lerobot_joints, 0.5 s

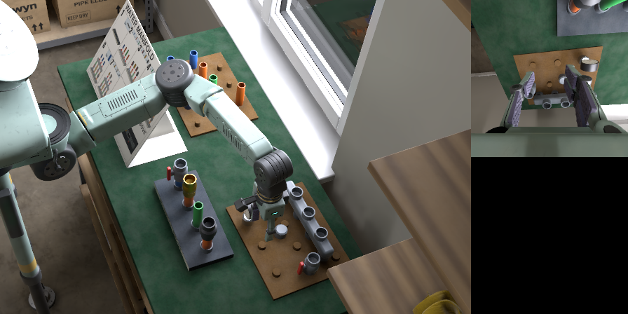R joints -9 106 87 88 76 93 106, 682 -326 919, 4 0 -100, 8 100 0, 55. Torso joints 611. Base. Camera 121 -1113 2431, 30 53 -79, 91 -40 8
{"j1.pos": -9.3, "j2.pos": 106.3, "j3.pos": 87.0, "j4.pos": 87.5, "j5.pos": 75.8, "j6.pos": 93.0, "j7.pos": 105.7, "grip.pos": 46, "t1.pos": 611.0, "forward.pos": 0.0, "left.pos": 0.0, "turn_left.pos": 0.0}

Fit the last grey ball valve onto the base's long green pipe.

{"j1.pos": -0.1, "j2.pos": 103.2, "j3.pos": 91.7, "j4.pos": 72.9, "j5.pos": 84.5, "j6.pos": 87.7, "j7.pos": 119.0, "grip.pos": 46, "t1.pos": 611.0, "forward.pos": -0.2, "left.pos": 0.2, "turn_left.pos": 0.0}
